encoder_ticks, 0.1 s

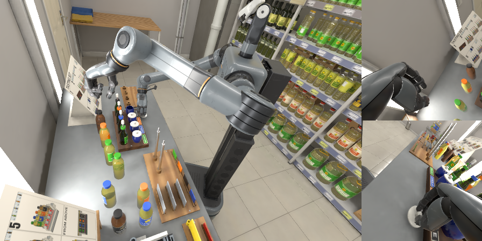R joints 40 31 -48 76 85 -70 -73, 544 -73 30, 1 0 -100, -25 97 0, 6, tips 17 33 123, 24 58 125, 6 54 124, -13 40 66. L joints 53 106 -39 118 87 -65 42, 559 378 454, 1 0 -100, -100 -9 -1, 18, tips 17 -30 123, 25 -64 125, 6 -64 124, -13 -40 66. Torso joints 768. Base. Camera 281 859 815, 0 -77 -64, -98 -14 17
2500,2403,1502,2910,3019,1250,1218,6,17,33,123,24,58,125,6,54,124,-13,40,66,2651,3251,1609,3396,3034,1310,2527,18,17,-30,123,25,-64,125,6,-64,124,-13,-40,66,768,0,0,2048

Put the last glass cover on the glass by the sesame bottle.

2500,2403,1502,2910,3019,1250,1218,0,18,41,121,24,53,124,6,53,124,-13,40,64,2651,3251,1609,3396,3035,1310,2527,17,17,-30,123,25,-63,125,6,-64,124,-13,-40,66,768,0,0,2048
